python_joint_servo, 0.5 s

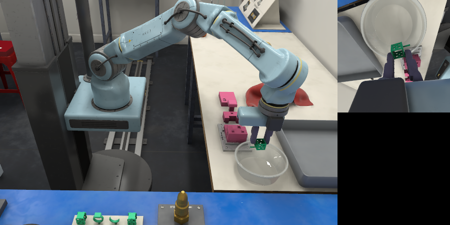R joints 25 52 -39 58 1 94 4, 542 -432 91, -1 0 -100, -100 1 1, 22. Torso joints 377. Camera 297 -1022 583, 0 82 -58, 100 2 2
arm.servo_j([0.442, 0.907, -0.673, 1.014, 0.021, 1.643, 0.074])
arm.gripper.move(0.022)
torso.move(0.377)

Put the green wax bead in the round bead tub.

arm.servo_j([0.467, 0.941, -0.663, 0.977, 0.035, 1.635, 0.073])
arm.gripper.move(0.019)
